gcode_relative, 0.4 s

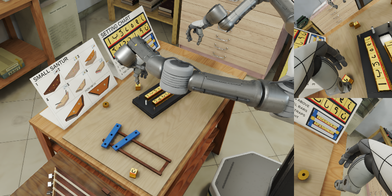R 623 -257 963, 0 0 -100, 96 -29 0, 40, tips 14 23 134, 26 79 135, 7 79 135, -11 43 71. L 739 141 923, -1 1 -100, -6 100 1, 41, tips 14 -23 134, 26 -79 136, 7 -79 135, -11 -44 71. Base. Camera 163 1063 1843, 36 -62 -70, -86 -50 0

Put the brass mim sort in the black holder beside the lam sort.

T1 G91 G1 X0.0 Y0.0 Z0.0 A0.0 B0.0 C0.0 S40.6
T2 G91 G1 X24.6 Y-13.3 Z-15.4 A0.0 B-0.2 C23.0 S40.2
